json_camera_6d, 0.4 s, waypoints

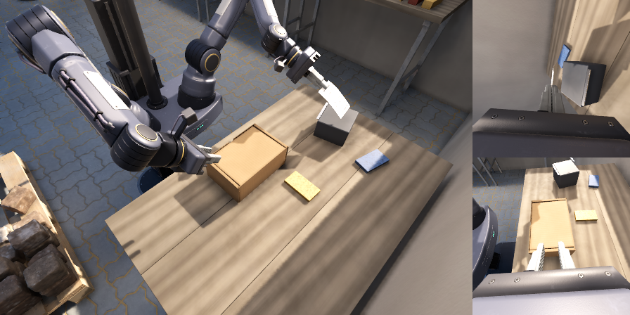R -63 -6 661, 53 5 85, 70 54 -47, 26. L 284 -231 844, 73 69 -1, -32 36 88, 0. Base. Camera 706, -1 -62 -79
{"right": {"position": [-0.063, -0.006, 0.661], "rotation": [0.483, -0.840, -0.249, 0.698, 0.541, -0.470], "gripper": 0.026}, "left": {"position": [0.284, -0.231, 0.844], "rotation": [-0.606, 0.632, -0.482, -0.324, 0.358, 0.876], "gripper": 0.000}, "base": [0.000, 0.000, 0.000]}

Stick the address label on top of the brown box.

{"right": {"position": [-0.064, -0.006, 0.661], "rotation": [0.483, -0.839, -0.248, 0.698, 0.541, -0.470], "gripper": 0.026}, "left": {"position": [0.225, -0.199, 0.792], "rotation": [-0.910, 0.336, -0.241, -0.159, 0.255, 0.954], "gripper": 0.000}, "base": [0.000, 0.000, 0.000]}
